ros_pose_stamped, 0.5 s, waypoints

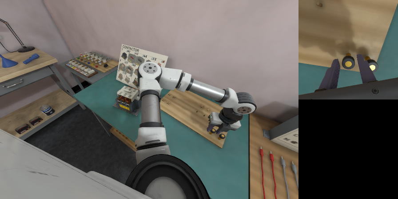R 590 -215 48, 0 0 -100, 4 -100 0, 36. Base. Head 20 47. Camera 245 27 551, 64 23 -73, 34 -94 0
pose: {position: {x: 0.5901, y: -0.2151, z: 0.0477}, orientation: {x: -1.000, y: -0.022, z: -0.001, w: 0.001}}
gripper: {position: 0.0365}
base: {forward: 0.0000, left: 0.0000, turn_left: 0.000}
head: {pan: 0.345, tilt: 0.820}

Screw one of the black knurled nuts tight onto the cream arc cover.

pose: {position: {x: 0.5906, y: -0.2151, z: 0.0474}, orientation: {x: -1.000, y: -0.021, z: -0.001, w: 0.001}}
gripper: {position: 0.0125}
base: {forward: 0.0000, left: 0.0001, turn_left: 0.000}
